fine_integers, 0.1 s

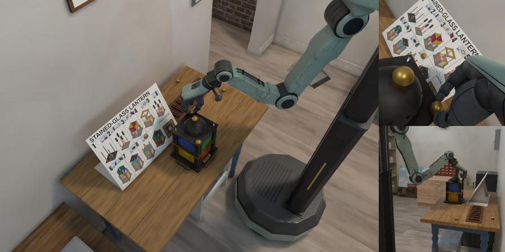R 492 351 221, 0 0 -100, 87 48 0, 7, tips 13 37 149, 25 74 150, 9 53 84, -13 50 75. Base. Camera -16 1113 1285, 34 -51 -79, -82 -57 1
49208,35054,22056,15941,27064,13,727,1293,3699,14859,2525,7353,15049,857,5319,8401,-1341,4969,7467,0,0,0

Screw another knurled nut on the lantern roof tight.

49172,35028,22122,15956,27053,2,0,2095,4051,14757,2180,7054,14954,855,5313,8406,-1339,4968,7447,1,-3,-1
